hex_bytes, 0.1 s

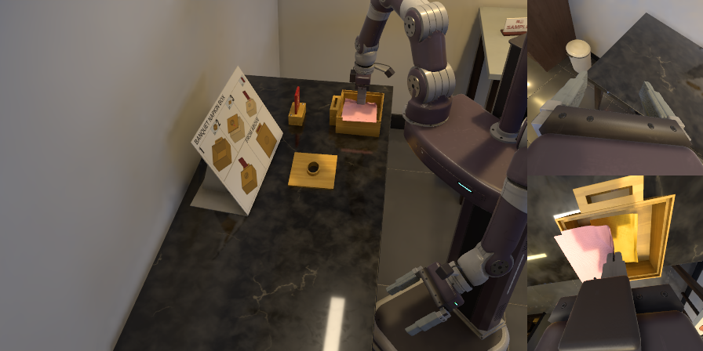R 293 1130 1627, -1 100 1, 21 0 98, 2. L 257 1052 704, -82 55 -17, -24 -6 97, 94. Base. Camera 1226, -3 67 74, 100 5 0

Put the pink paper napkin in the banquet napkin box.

7FB874871800800800FEC800800800800800800000800800800
